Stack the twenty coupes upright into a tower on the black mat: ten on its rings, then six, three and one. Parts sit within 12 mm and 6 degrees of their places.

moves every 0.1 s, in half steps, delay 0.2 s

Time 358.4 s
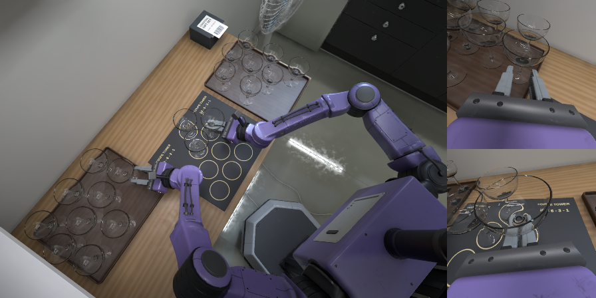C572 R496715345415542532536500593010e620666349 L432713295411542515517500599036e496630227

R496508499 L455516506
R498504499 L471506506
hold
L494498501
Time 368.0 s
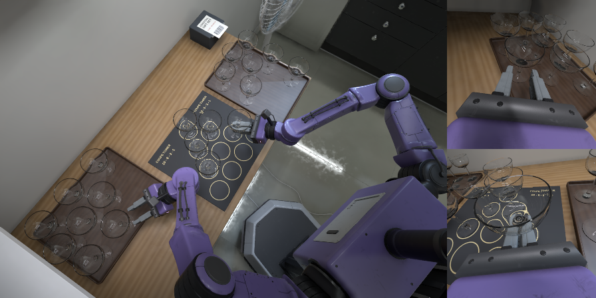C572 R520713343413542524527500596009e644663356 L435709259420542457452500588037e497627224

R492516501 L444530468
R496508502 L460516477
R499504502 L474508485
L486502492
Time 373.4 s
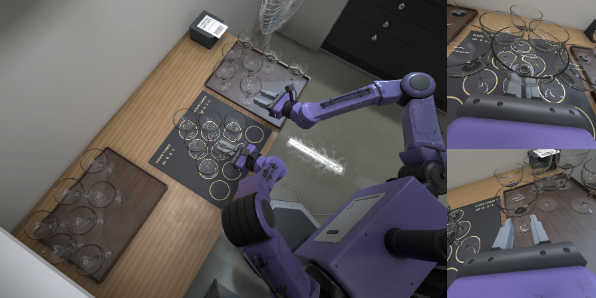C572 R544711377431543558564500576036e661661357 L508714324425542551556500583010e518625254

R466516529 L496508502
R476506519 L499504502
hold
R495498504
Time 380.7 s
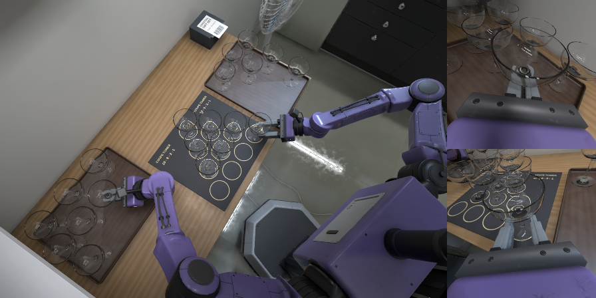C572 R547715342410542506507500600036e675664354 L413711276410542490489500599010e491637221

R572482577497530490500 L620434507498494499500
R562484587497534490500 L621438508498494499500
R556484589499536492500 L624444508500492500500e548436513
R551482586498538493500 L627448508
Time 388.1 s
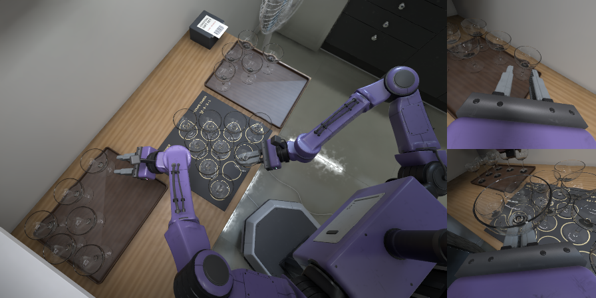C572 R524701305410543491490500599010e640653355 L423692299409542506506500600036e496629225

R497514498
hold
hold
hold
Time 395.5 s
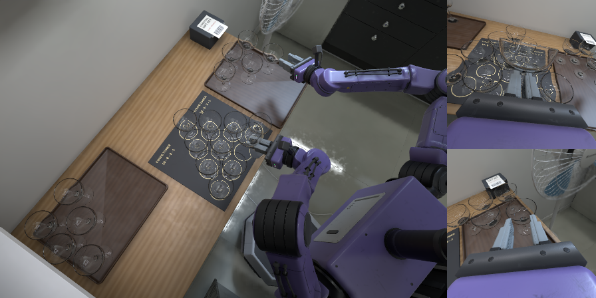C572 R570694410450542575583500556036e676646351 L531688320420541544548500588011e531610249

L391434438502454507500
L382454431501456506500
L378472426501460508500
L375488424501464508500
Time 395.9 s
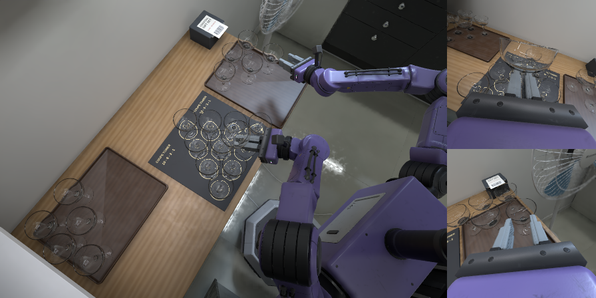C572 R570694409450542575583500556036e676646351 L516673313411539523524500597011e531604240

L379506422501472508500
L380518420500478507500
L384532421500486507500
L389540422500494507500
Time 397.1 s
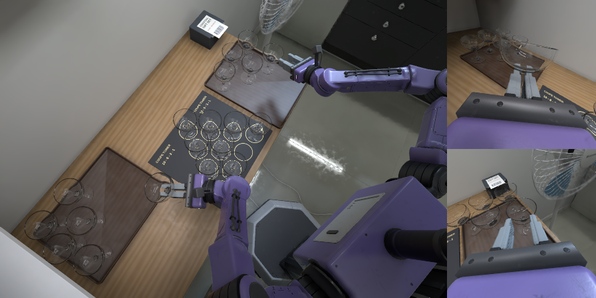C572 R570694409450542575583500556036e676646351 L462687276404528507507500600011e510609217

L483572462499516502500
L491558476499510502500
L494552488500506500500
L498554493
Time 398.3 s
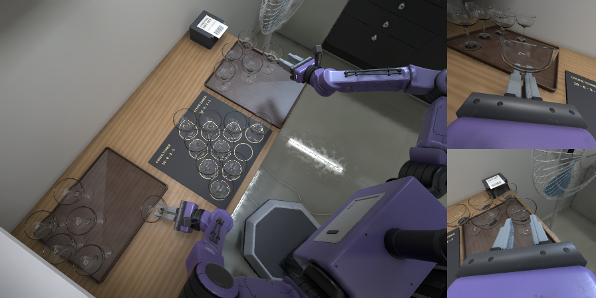C572 R570694409450542575583500556036e676646351 L454714265406526521521499598011e498623221

L512516497496500485500e500494480
L512516497498500483500e500496477
L514518495498500483500
L511518496496500485500
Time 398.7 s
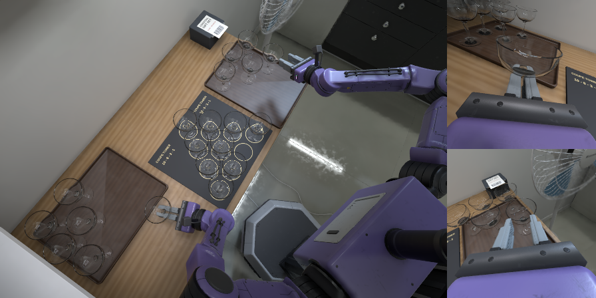C572 R570694409450542575583500556036e676646351 L456716265407531520521500598011e498622219

L508516496495500486500
L505512496496500489525
L504508498499500492500
hold
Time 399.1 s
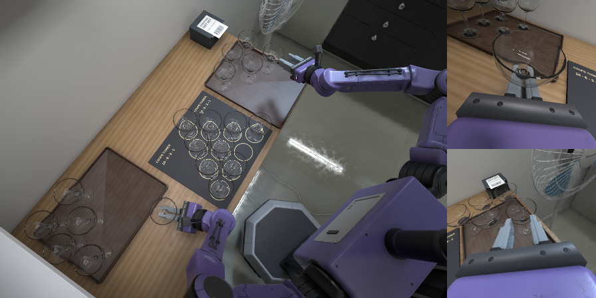C572 R570694409450542575583500556036e676646351 L458718264410539520521500598011e498622216

hold
hold
L503500500
L504500498
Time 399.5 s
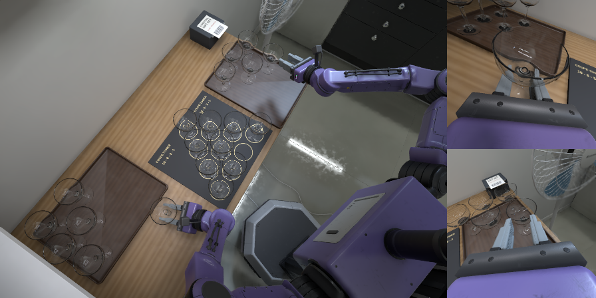C572 R570694409450542575583500556036e676646351 L459719264411542519521500598036e498622214

L504500498
L504500498
hold
hold
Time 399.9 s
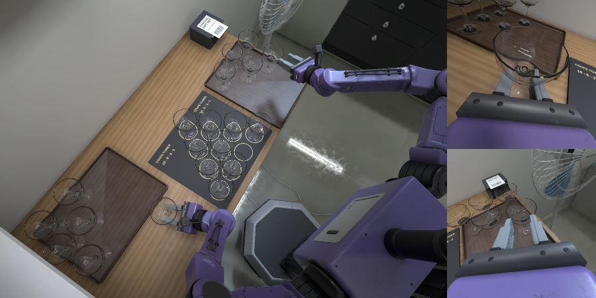C572 R570694409450542575583500556036e676646351 L459719264412542520521500598036e498622214

hold
L499500502
L498500503
L495500504
hold
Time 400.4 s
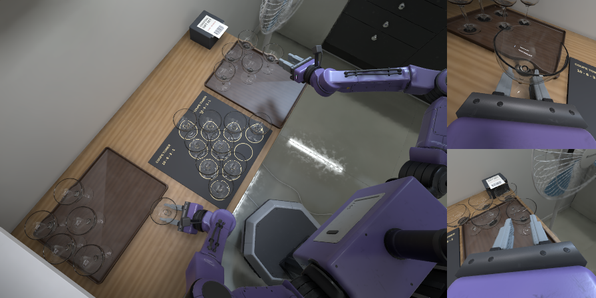C572 R570694409450542575583500556036e676646351 L459719264412542520521500598036e498622214

L496500502
hold
hold
L500500500500500500464
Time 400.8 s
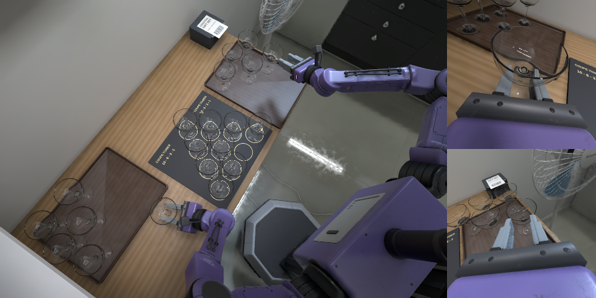C572 R570694409450542575583500556036e676646351 L459719264412542519521500598036e498622214

hold
hold
hold
hold
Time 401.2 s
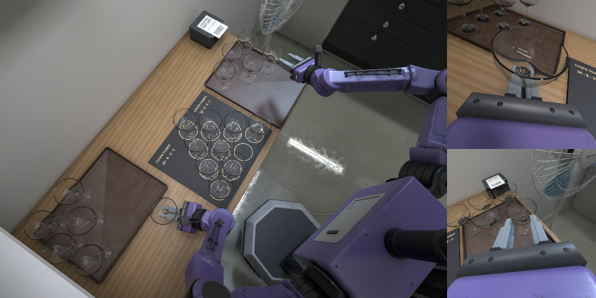C572 R570694409450542575583500556036e676646351 L459719264411542520521500598010e498622214

hold
L500490500
L499478502
L497456508
L498438516500498500500
L503414530500494500500
L510400543499492502500
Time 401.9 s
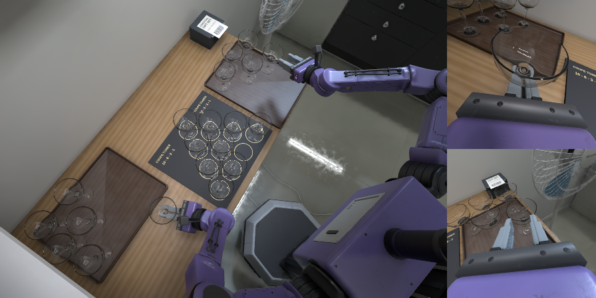C572 R570694409450542575583500556036e676646351 L458716265412543519521500598010e499621212

L526392555499490502500e545450504
L543394562500490500500e548450516
L561404568500492500500
L576414572
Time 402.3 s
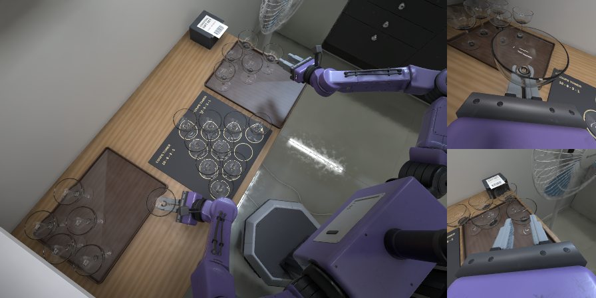C572 R570694409450542575583500556036e676646351 L460701271411542516518500598010e504613208

L588428573500500500500
L596438575500506500500
L605450574500512500500
L609460574500516500500
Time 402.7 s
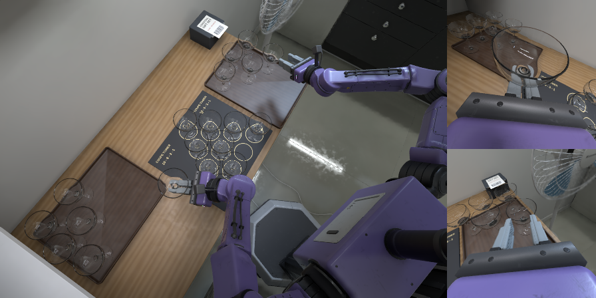C572 R570694409450542575583500556036e676646351 L471686282410542513514500599010e512606214

L615472574500522500500
L618480573500526500500
L622490571500530500500e540490550
L623500570500530500500e540494553
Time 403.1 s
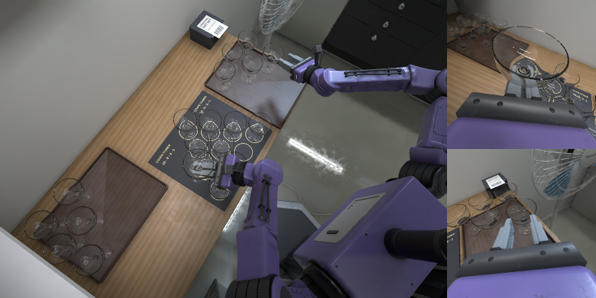C572 R570694409450542575583500556036e676646351 L489679295412542520522500598010e519603221

L624510568501530498500e540500560
L624520568501530498500e539506564
L621534566501530498500
L616548562502528501500
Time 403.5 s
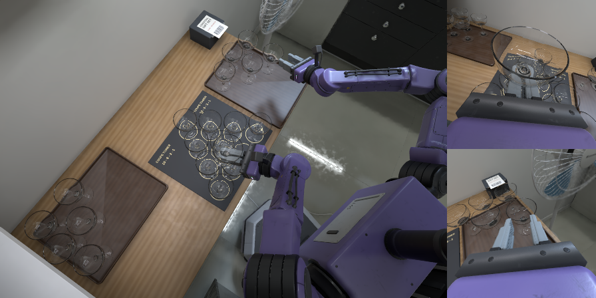C572 R570694409450542575583500556036e676646351 L510678306416542534538501593010e526602230

L604568555502524501500
L590586547500520500500
L558600536501516498500
L528604523501514498500
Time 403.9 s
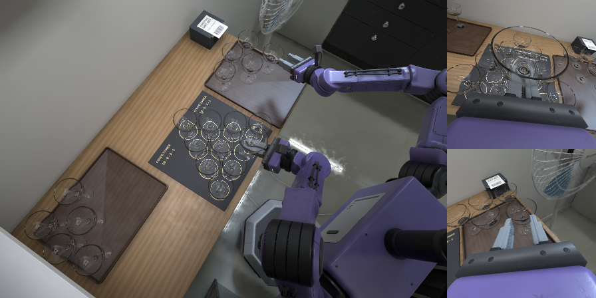C572 R570694409450542575583500556036e676646351 L529685316422542546551501586010e533605243

L499592512501510498500
L482574504e501536536
L480548500
L484528501500502500500
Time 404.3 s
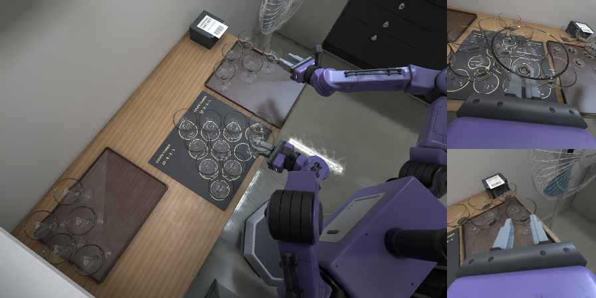C572 R570694410450542575583500556036e676646351 L536701321426542552558500582010e538613256

hold
hold
hold
hold
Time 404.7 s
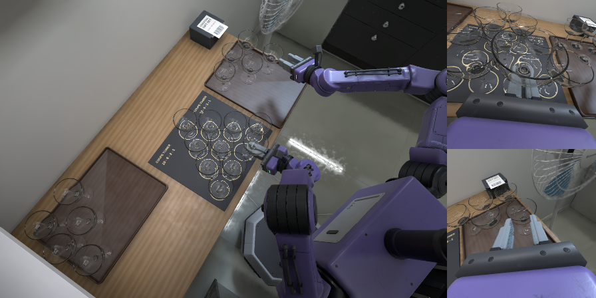C572 R570694410450542575583500556036e676646351 L534707321427542553559500581010e537616259

R500532500 L493512502
R496566505 L488524506
R484598521 L484536511
R473606540 L482538514
R461594556499500502500 L480536513
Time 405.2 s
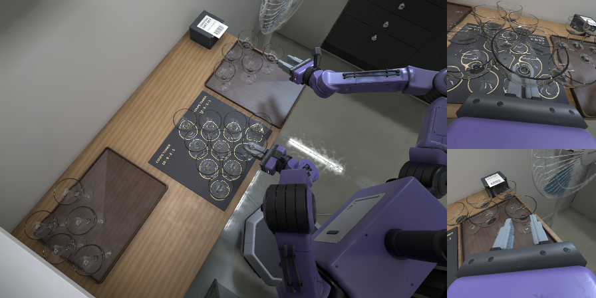C572 R570698410450542575583500556036e675648352 L533709321427542553559500581010e537618260

R455572564 L483532510
R457548560 L488524506
R464528551 L492516504
R475516536 L496508502
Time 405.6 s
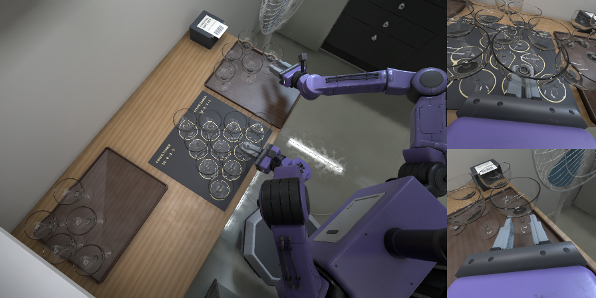C572 R564714418450542575583500555036e665654355 L530715324427542553559500581010e536622263

R484506525 L499504502
L500502500
hold
R499500502
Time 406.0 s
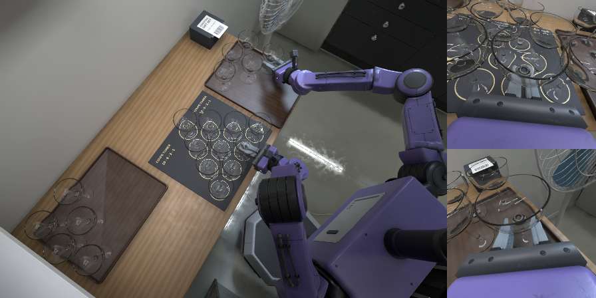C572 R560718425450542575583501555036e657657357 L529718324427542553559500581010e536624264

R500500500500500500464 L500502500500500500526
hold
R500500500
hold
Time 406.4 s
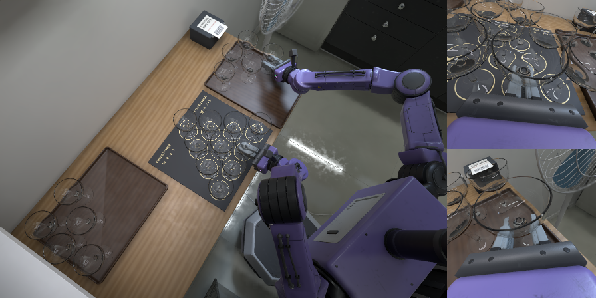C572 R559718426450542575583501555035e656657357 L529718324427542554559500581011e536624264

R500498500 L501498498
R501492498 L508496493
R502484494 L517492488
R508472483 L534486475
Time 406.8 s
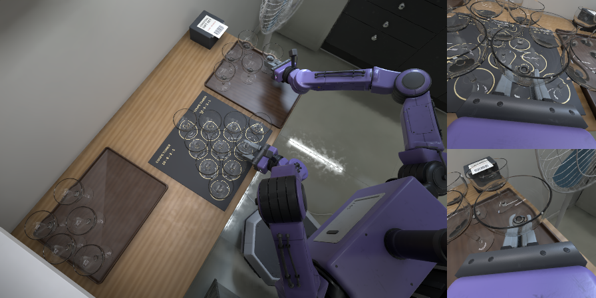C572 R559718426450542575583500555010e656657357 L529718324427542554559500581036e536624264

R512464467 L549478464
R512456447501498498500 L563460452500494500500
R512452431501494498500 L569442444500486500500e540460483
R505452416500492500500 L554418438500474500500
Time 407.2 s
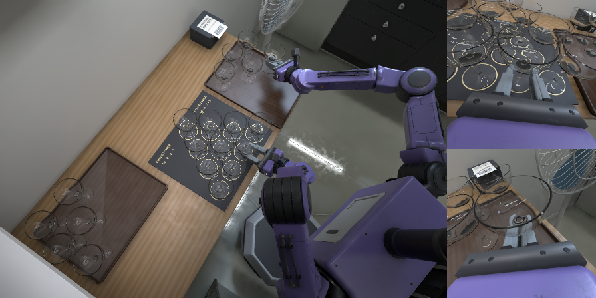C572 R560714423450542575583501555010e659655356 L534715320427542554559500581036e538622263

R497452410500490500500 L530402433502466501500
R486454405500488500500 L487400428500458503500
R476454405500486500500 L448408426500456503500
R469456404500484500500 L412428427499456502500
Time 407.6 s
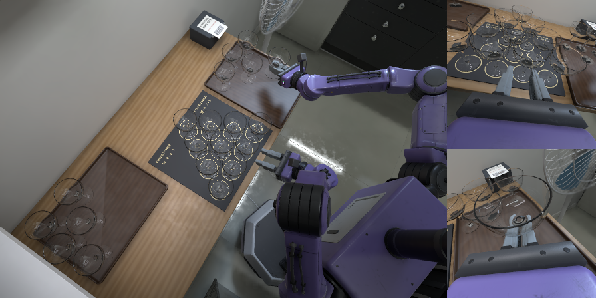C572 R561706409446542573581500559010e665650355 L543702310420542543547500588036e543614259

R464458405500484500500 L393446432500458500500
R458458409500484500500 L381462436500460500500e451474436
R453460410500484500500 L374474441500464500500
R449460412500482500500 L370484443499468502500
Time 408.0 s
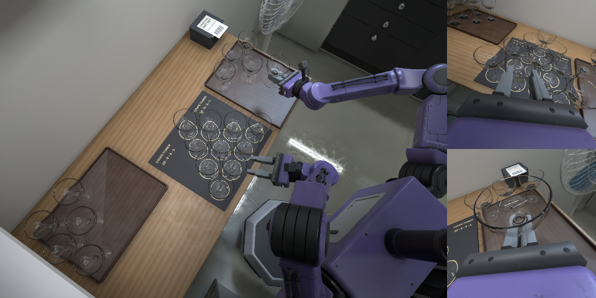C572 R556699394440542568575500566010e667646354 L529690299412542523525500597036e537606248

R446462412500482500500 L370490447499470502500
R442464414500482500500 L367496450500474503500
R440464417500482500500 L368498453502478501500
R436464419500480500500 L368502456500480500500
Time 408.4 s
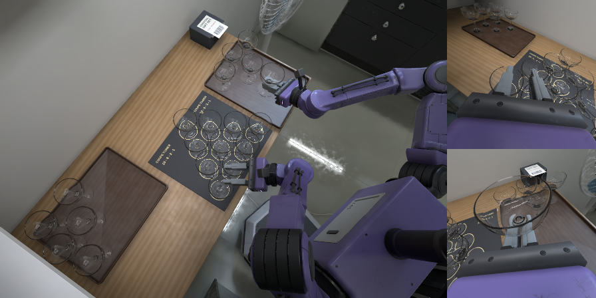C572 R547692379434542562568500573010e663641353 L508687290409541506507500600036e528604238

R432464421500480500500 L367506458500482500500
R430466423500480500500 L367508460499484502500e460512460
R428468423500480500500 L367510460500484500500
R425470426500480500500 L367510460500484500500
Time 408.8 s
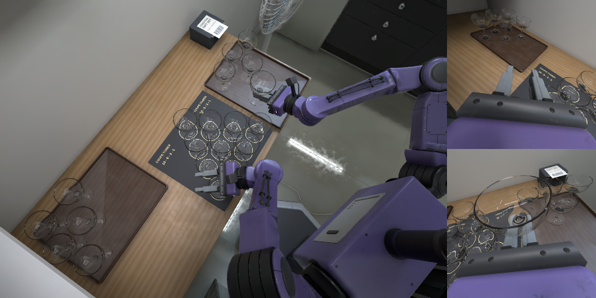C572 R536687366428542554560500580010e655637352 L486688283409541496496500600036e519605229

R424472428500480500500 L367510460500482500500
R420474430500480500500 L366512462500480500500
R418476433500480500500 L366514462500478500500
R415476436499480502500 L368516463500474500500
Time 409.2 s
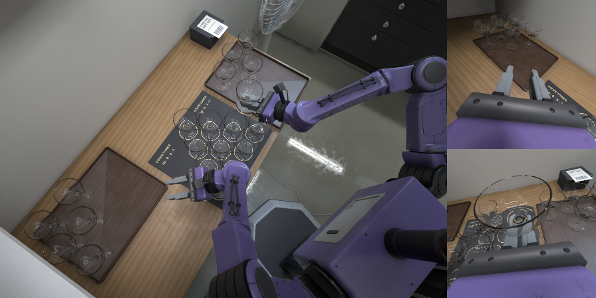C572 R524682354422543546551500586010e645634350 L464689277410542487486500599036e512608224

R413480440499480502500 L368516463500472500500
R412486444499482502500 L368514463500470500500
R410492450500484500500 L368512463500468500500
R411500458502486501500 L375510464500470500500
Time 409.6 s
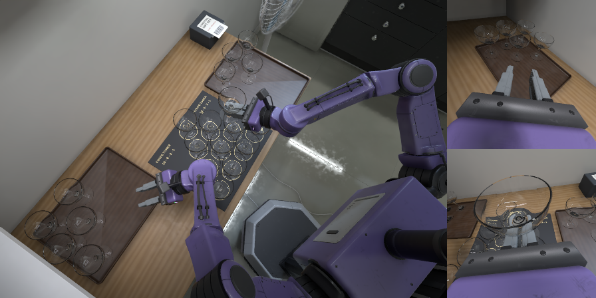C572 R509678343417543537541500591010e634633347 L442692272413542474471500596036e505615222

R417506468502486501500 L387508468500472500500
R430514480 L405504474502478501500
R449518492499492502500 L424500481502482501500
R468516499 L451498486
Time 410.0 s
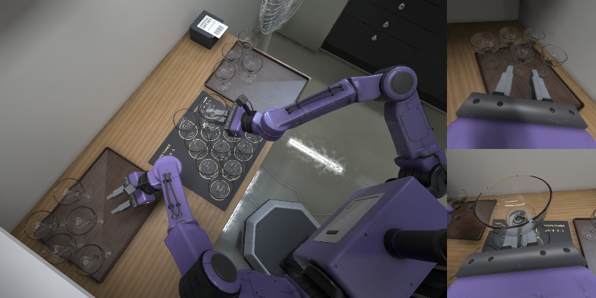C572 R494678337415543530533500594010e621635343 L422694266419543459455500589036e500623226

R484512501500496500500 L470500490499494502500
hold
hold
hold
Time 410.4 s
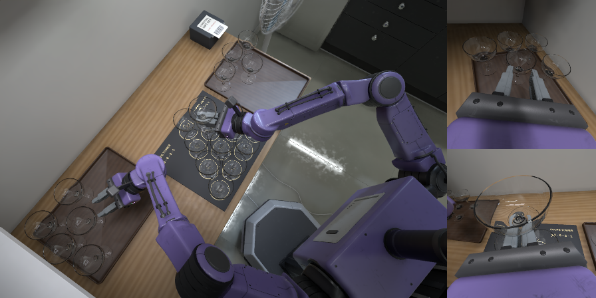C572 R488681336414543527530500595010e615638341 L413694264422542454449500586036e497629228

hold
R495512504 L500532497
R488524506 L495566494e490532517
R480536507 L478598483
R477538508 L456606475
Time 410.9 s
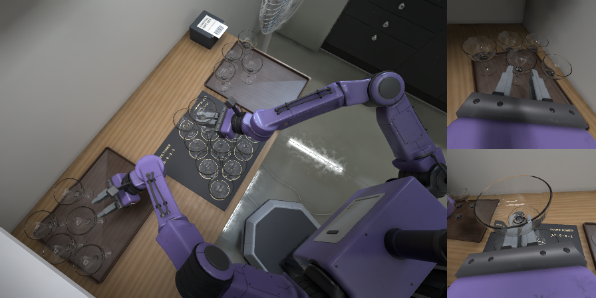C572 R488682336414543527530500595010e615638341 L413696264422542454449500586036e497630229

R478536506 L440594463
R482532504 L432572457
R488524503 L437546458
R493514502 L446528465
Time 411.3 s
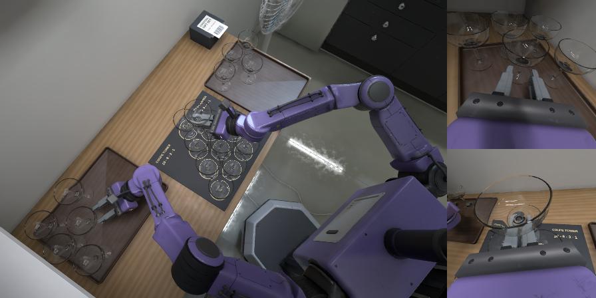C572 R484689337414543527530500595010e612643340 L406713260422542454449500586036e493640232

R497508500 L461516476
R499504502 L473508482
L486502492
hold
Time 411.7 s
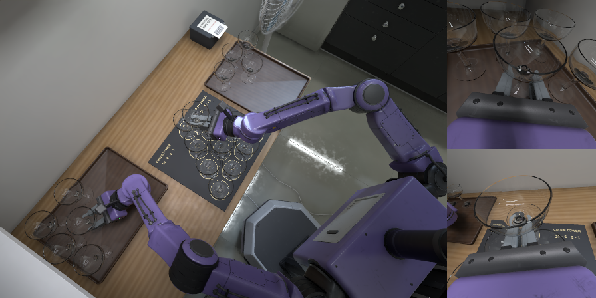C572 R483691338414543527530500595010e610646340 L397718254422542454449500586036e490649230

hold
R500500500500500500526 L500500500500500500464
hold
hold
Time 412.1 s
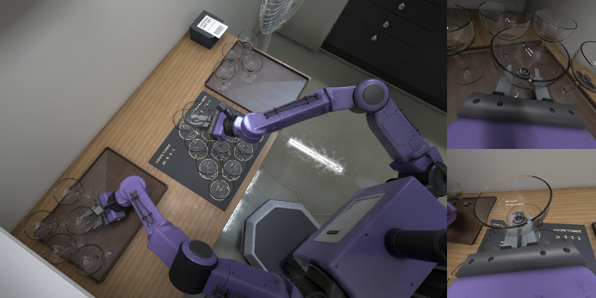C572 R483691338414543527530500595012e610646340 L396718254422542454449500586036e490650230

R500500500
L500498500
R507498498 L504490501
R519494494 L509480504
R536486489 L523464512
R552480484 L539452522
